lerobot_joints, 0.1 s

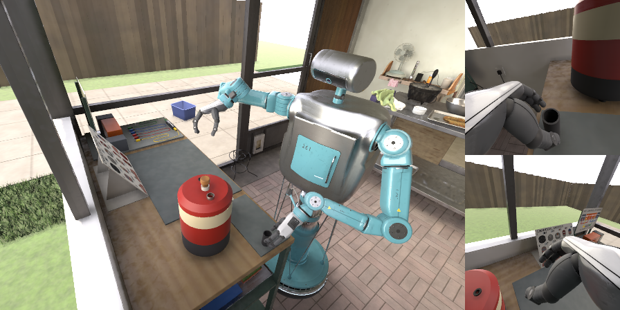R joints 93 70 -62 131 58 -101 121, 478 -323 403, 47 28 -84, 50 -86 -1, 54, tips 15 13 125, 21 81 125, 4 81 125. L joints 27 28 -61 117 -5 -70 101, 434 39 68, 19 -51 -84, -93 -35 0, 56, tips 15 -11 124, 21 -82 125, 4 -82 125. Torso joints 350. Base. Camera 980 342 832, -59 -59 -55, -73 69 5
{"right_j1.pos": 93.1, "right_j2.pos": 69.7, "right_j3.pos": -62.3, "right_j4.pos": 130.5, "right_j5.pos": 57.9, "right_j6.pos": -101.0, "right_j7.pos": 121.2, "right_grip.pos": 56, "right_thumb_x.pos": 15.2, "right_thumb_y.pos": 12.6, "right_thumb_z.pos": 124.5, "right_index_x.pos": 21.1, "right_index_y.pos": 81.4, "right_index_z.pos": 125.3, "right_middle_x.pos": 3.8, "right_middle_y.pos": 81.2, "right_middle_z.pos": 124.9, "left_j1.pos": 26.7, "left_j2.pos": 28.3, "left_j3.pos": -60.7, "left_j4.pos": 116.8, "left_j5.pos": -5.0, "left_j6.pos": -70.5, "left_j7.pos": 101.4, "left_grip.pos": 58, "left_thumb_x.pos": 14.8, "left_thumb_y.pos": -11.4, "left_thumb_z.pos": 124.4, "left_index_x.pos": 21.2, "left_index_y.pos": -82.2, "left_index_z.pos": 125.1, "left_middle_x.pos": 4.2, "left_middle_y.pos": -82.2, "left_middle_z.pos": 125.5, "t1.pos": 349.7, "forward.pos": 0.0, "left.pos": 0.0, "turn_left.pos": 0.0}

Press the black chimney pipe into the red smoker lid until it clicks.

{"right_j1.pos": 93.1, "right_j2.pos": 69.7, "right_j3.pos": -62.3, "right_j4.pos": 130.5, "right_j5.pos": 57.9, "right_j6.pos": -100.9, "right_j7.pos": 121.2, "right_grip.pos": 57, "right_thumb_x.pos": 15.4, "right_thumb_y.pos": 12.2, "right_thumb_z.pos": 124.8, "right_index_x.pos": 21.0, "right_index_y.pos": 81.2, "right_index_z.pos": 125.3, "right_middle_x.pos": 3.8, "right_middle_y.pos": 81.2, "right_middle_z.pos": 124.8, "left_j1.pos": 26.2, "left_j2.pos": 26.3, "left_j3.pos": -61.2, "left_j4.pos": 113.3, "left_j5.pos": -6.7, "left_j6.pos": -68.5, "left_j7.pos": 101.8, "left_grip.pos": 58, "left_thumb_x.pos": 14.9, "left_thumb_y.pos": -11.2, "left_thumb_z.pos": 124.4, "left_index_x.pos": 21.2, "left_index_y.pos": -82.4, "left_index_z.pos": 125.1, "left_middle_x.pos": 4.2, "left_middle_y.pos": -82.3, "left_middle_z.pos": 125.5, "t1.pos": 349.7, "forward.pos": 0.0, "left.pos": 0.1, "turn_left.pos": 0.0}
